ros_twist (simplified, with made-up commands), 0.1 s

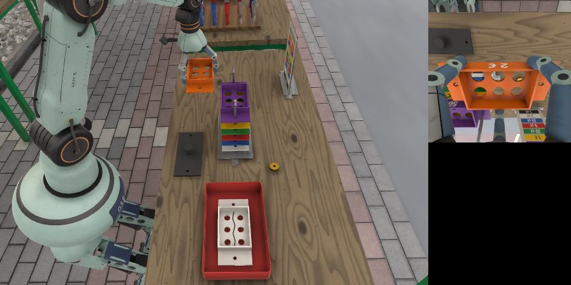R 296 346 208, 0 1 -100, 50 87 1, 112, tips 0 -65 148, 52 25 147, -59 34 146. Base. Camera 406 -568 823, -5 68 -73, 100 1 -5

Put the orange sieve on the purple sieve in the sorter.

twist: {linear: {x: 0.123, y: -0.133, z: 0.161}, angular: {x: 0.00, y: 0.00, z: 0.00}}
gripper: {position: 0.097}
thumb: {thumb_x: 0.000, thumb_y: 0.000, thumb_z: 0.000}
index: {index_x: 0.000, index_y: 0.000, index_z: 0.000}
middle: {middle_x: 0.000, middle_y: 0.000, middle_z: 0.000}
cmd_vel: {linear: {x: 0.000, y: 0.000}, angular: {z: 0.00}}
